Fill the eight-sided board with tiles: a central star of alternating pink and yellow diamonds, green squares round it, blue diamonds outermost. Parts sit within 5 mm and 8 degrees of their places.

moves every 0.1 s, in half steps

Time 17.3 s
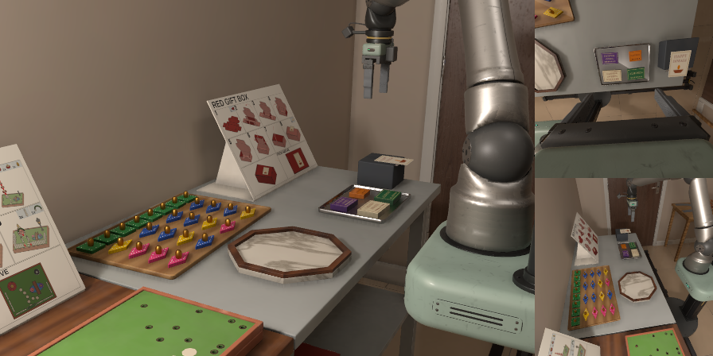C517 R568557640500600500548500588110e597479556

R500500500500500500460
R493502498500500500460
R485506494500500500460
R469514489500500500460
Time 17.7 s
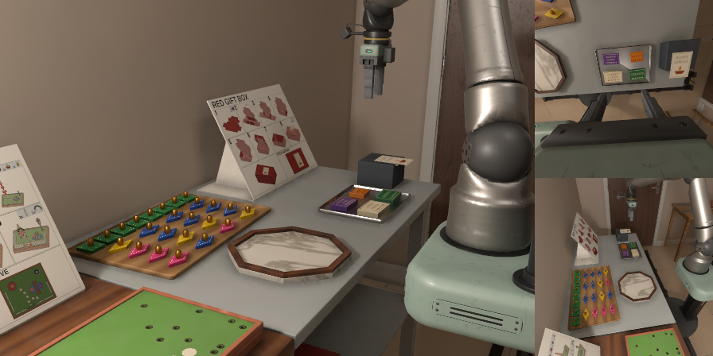C517 R566558639500600500548500588062e596479556

R449520484500500500464
R427528478500502500500
R412536472
R407542468
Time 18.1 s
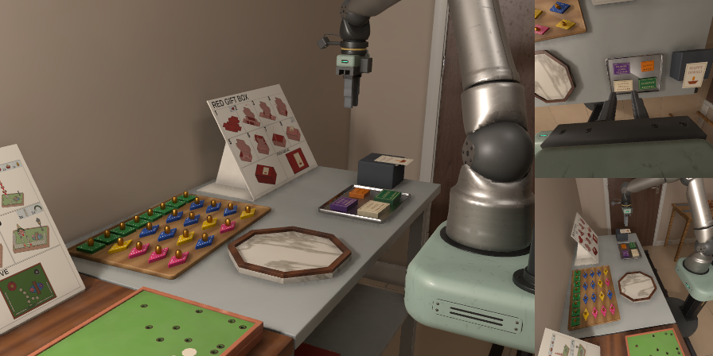C517 R552564635500600500549500587026e591480557

R407544468
R408546470
R408548470
R410550472500502500500
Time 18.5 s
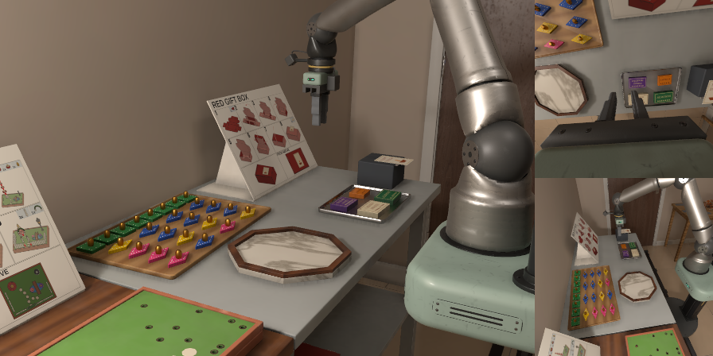C517 R531574628500600500549500587026e582484560

R411552473
R412556472
R414560471
R418564473
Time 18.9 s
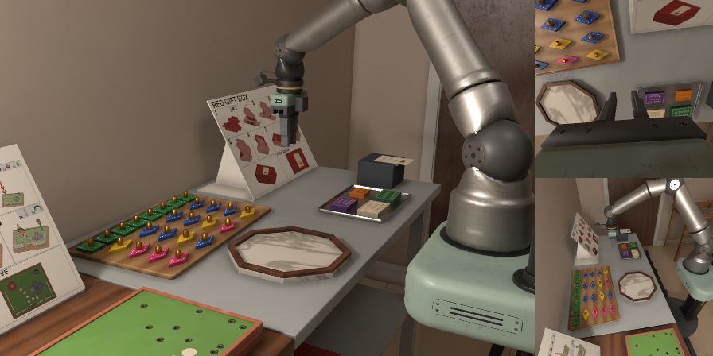C517 R510588621501600500549500587026e571490564

R422568474501502502500
R428574475
R430578478e450550524
R441578483
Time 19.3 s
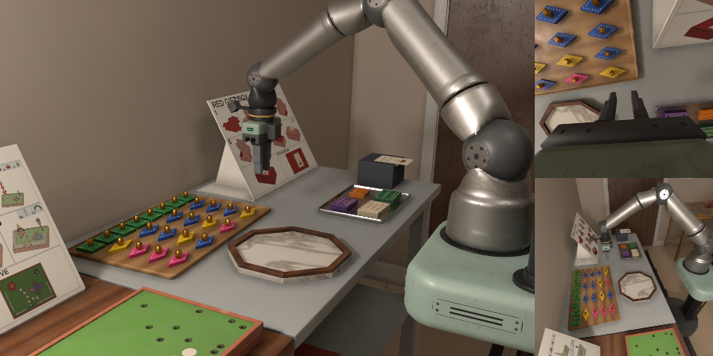C517 R494605616500600500550500586026e559500569

R456568486
R471552489
R484534495500502500500
R493518498
